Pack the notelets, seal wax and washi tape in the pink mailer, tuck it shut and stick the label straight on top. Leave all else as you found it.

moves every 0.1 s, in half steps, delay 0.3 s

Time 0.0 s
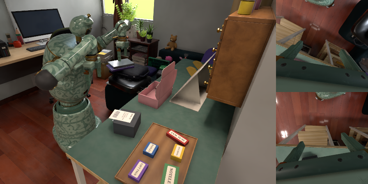C531 R436615474500600501531499595110e399585416 L471610555500600500530500595110e473564628

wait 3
Re496496500 Le500496500
hold
Re492492500 L498500500e500494500
Re490488500 Le500492502
Re490486500 Le498488502
R498502502e490486500 L498502502e500490500
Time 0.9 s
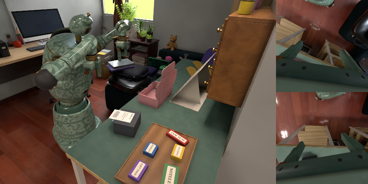C531 R436615474500600501531499595110e399584417 L471609555500600500530500595110e473563628

Re488484502 Le498488502
Re486482503 Le498486502
Re486482503 Le496486500
Re486478503 L498500500e496484500
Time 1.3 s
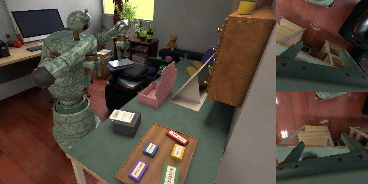C531 R436616474500600501531500595110e397581417 L471610555500600500530500595110e473561628

Re486478503 Le496486500
Re486480503 Le496486500
Re486480505 Le496486500
Re486476505 Le494482500
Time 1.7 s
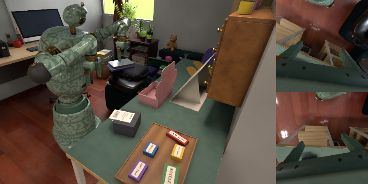C531 R436616474500600500531500595110e394577417 L471610555500600500530500595110e472557628

Re486474505 Le494482500
R500498500e486474505 Le494484500
Re488476504 Le494484500
Re490478504 Le494484500
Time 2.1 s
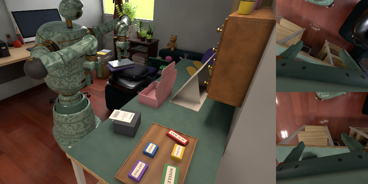C531 R436616474500600500531500595110e391572418 L471610555500600500530500595110e471554628

R498498502e490480504 Le494486500
Re490476506 Le494484500
Re490474506 L498498502e492484500
R498498500e490474506 L498498502e492484500
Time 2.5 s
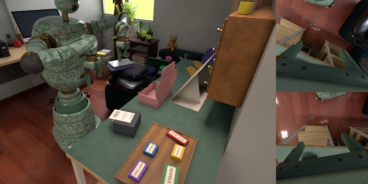C531 R436616474500600500531500595110e389566420 L471610555500600500530500595110e470550628

R500498500e490476506 Le494484498
R500498500e492482504 Le494486498
Re494486502 Le496490498
Re494488502 Le496492500
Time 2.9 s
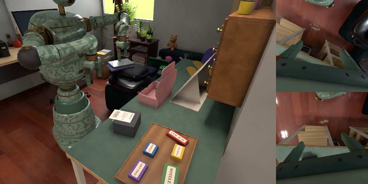C531 R436616474500600500531500595110e387561421 L471610555500600500531500595110e468546628

R500496500
Re496490502 L498496500e498492498
hold
hold
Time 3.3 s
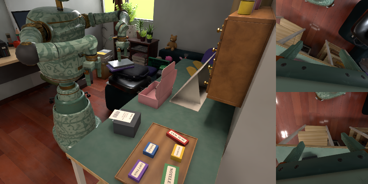C531 R436616474500600500531500595110e385557422 L471610555500600500531500595110e467544627

hold
hold
hold
hold
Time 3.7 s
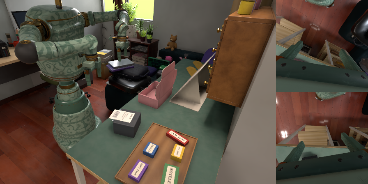C531 R436616474500600500531500595110e385556423 L471610555500600500531500595110e467543627

R498498504502502500500
R498496508506506500500e498496500
R501496516510510500500e496492498
R501494524516518499500e496492498
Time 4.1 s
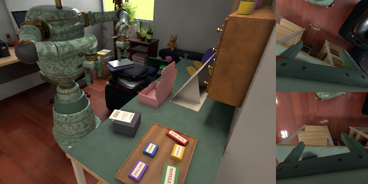C531 R436615474500600500531500595110e385556422 L471610555500600500531500595110e467543627

R501490534522526501500e496494498
R502484544528532505500e494496496
R504478552534538507500e492494496
R508470558540548508500e488492494
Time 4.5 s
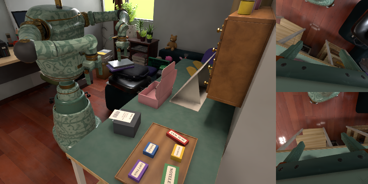C531 R436615478500599510542491590110e385555422 L471610555500600500531500595110e467543627

R512458564546556512500e484492493
R519448567553562518500e484492493
R527434567559568526500e488490494
R536418563565574532500e486490495
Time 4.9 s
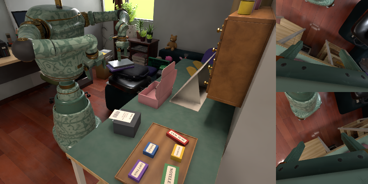C531 R438609490503593536569472567110e383553422 L471610555500600500531500595110e467543627

R546406554570578539500e482492493
R556396540576580545500e480492493
R565390522580582551500e482492495
R574388499582580557500e480492493
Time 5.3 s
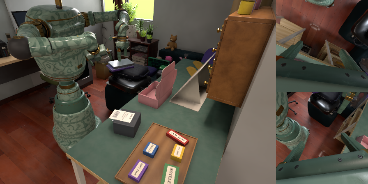C531 R445594504514570570596473507110e381551421 L471610555500600500531500595110e467543627

R581388477588578561500e480494493
R582398455590574561500e482494495
R580412435592570559500e482496495
R577424419594566557500
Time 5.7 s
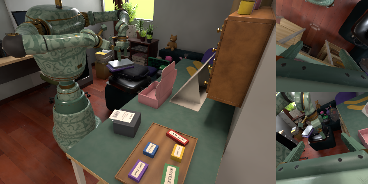C531 R460570507543533584581528448110e378548420 L471610555500600500531500595110e467543627

R571442405592562555500
R558458402588558549500
R544474400582554545500
R534488403578550539500
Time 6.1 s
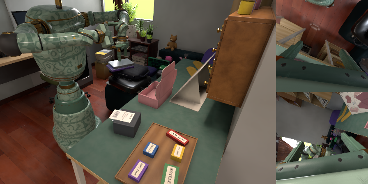C531 R478552491575505566526589463110e374547419 L471610555500600500531500595110e467543627

R527498409571546533500e490494498
R517506419561540528500
R509508432553534522500
R504512446543528518500
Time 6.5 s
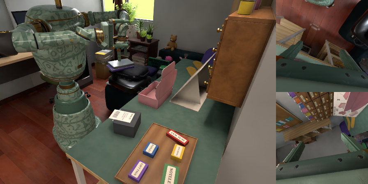C531 R487548470594502534490597520110e371546418 L471610555500600500531500595110e467543627

R502510458531522513500
R501506472520516509500
R499504486510508506500
R498500496
